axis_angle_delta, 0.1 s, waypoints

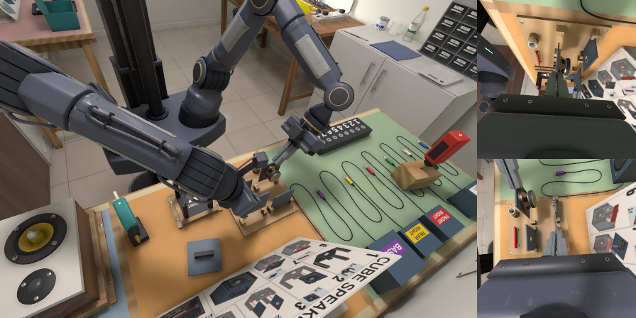R 547 44 126, 7 58 -81, 99 -11 0, 2. L 483 177 130, -7 -61 -79, 99 -11 0, 2. Base. Camera 750 -189 627, -50 41 -76, 56 82 8

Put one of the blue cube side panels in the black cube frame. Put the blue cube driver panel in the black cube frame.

right position: -1.1 -1.6 4.2; rotation: -0.01 0.01 -1.00 4.9; gripper: 0.0
left position: -1.1 -1.6 4.2; rotation: -0.27 0.42 -0.87 0.1; gripper: 0.0
base: 0.0 0.0 0.0
